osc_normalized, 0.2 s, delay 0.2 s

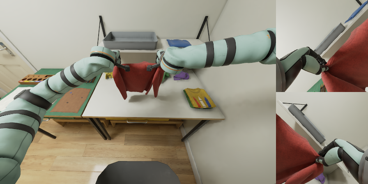R 573 -106 1151, 48 0 -87, 87 0 48, 0, tips 13 30 105, 18 41 105, 3 38 105. L 573 105 1150, 48 0 -88, -88 0 -48, 0, tips 14 -29 105, 18 -40 105, 4 -37 104. Base. Head 0 41. Camera 119 0 1406, 69 0 -72, 0 -100 0

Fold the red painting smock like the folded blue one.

[0.001, 0.000, 0.000, 0.000, 0.000, 0.000, 1.00, 0.000, 0.000, 0.000, 0.000, 0.000, 0.000, 0.000, 0.000, 0.000, 0.000, 0.000, -0.002, 0.000, 0.000, 0.000, 1.00, 0.000, 0.000, 0.000, 0.000, 0.000, 0.000, 0.000, 0.000, 0.000, 0.002, 0.000, 0.000, 0.000, 0.000]
